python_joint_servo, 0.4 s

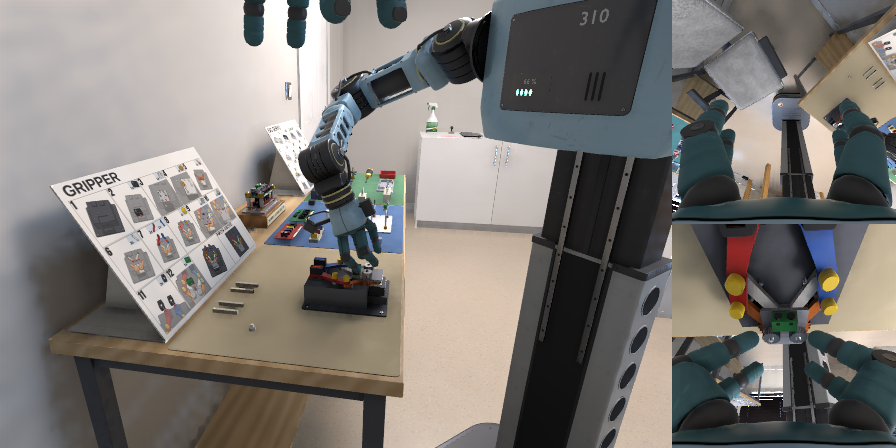R joints 42 68 -74 117 -93 74 -6, 292 -215 76, -33 28 -90, -66 -75 1, 44, tips 19 -30 115, 19 30 115, -19 30 115, -19 -30 115. L joints 113 10 -92 49 -74 106 -49, 563 87 448, 0 0 -100, 0 -100 0, 112, tips 19 66 131, 19 -66 131, -19 -66 131, -19 66 131. Torso joints 785. Base. Camera 695 350 401, -47 -82 -33, -87 50 0
right.servo_j([0.728, 1.189, -1.285, 2.037, -1.618, 1.289, -0.101])
right.gripper.move(0.044)
right.move_thumb(0.019, -0.030, 0.115)
right.move_index(0.019, 0.030, 0.115)
right.move_middle(-0.019, 0.030, 0.115)
right.move_ring(-0.019, -0.030, 0.115)
left.servo_j([1.971, 0.177, -1.604, 0.856, -1.291, 1.856, -0.857])
left.gripper.move(0.112)
left.move_thumb(0.019, 0.066, 0.131)
left.move_index(0.019, -0.066, 0.131)
left.move_middle(-0.019, -0.066, 0.131)
left.move_ring(-0.019, 0.066, 0.131)
torso.move(0.785)
base.move(0.000, 0.000, 0.000)

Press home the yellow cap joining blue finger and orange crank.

right.servo_j([0.814, 1.276, -1.194, 2.171, -1.489, 1.409, -0.036])
right.gripper.move(0.060)
right.move_thumb(0.019, -0.038, 0.120)
right.move_index(0.019, 0.038, 0.120)
right.move_middle(-0.019, 0.038, 0.120)
right.move_ring(-0.019, -0.038, 0.120)
left.servo_j([1.971, 0.176, -1.604, 0.855, -1.292, 1.856, -0.857])
